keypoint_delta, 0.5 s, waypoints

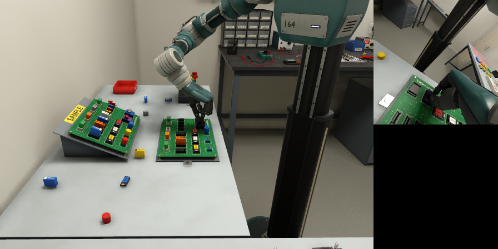R 51 402 884, 1 100 0, 100 -1 -1, 0, tips 15 40 124, 17 51 125, 6 43 73, -10 40 65, -21 39 59. Base. Camera 456, 0 44 90, 100 -1 0

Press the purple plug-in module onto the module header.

R500506501495501499504501499t501504499i501496499m500500495r500501494l501501496 B500500500
